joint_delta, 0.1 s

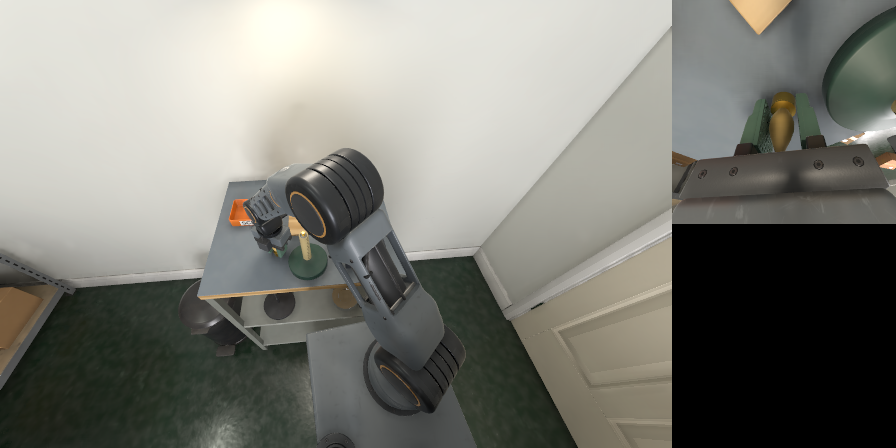R joints -34 33 103 0 43 -112, 441 255 28, 0 0 -100, -57 -82 0, 28. Torso joints 411. Base. Camera 14 152 652, 61 -12 -78, -19 -98 0

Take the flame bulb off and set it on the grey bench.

R500501501500499499518 B500500500
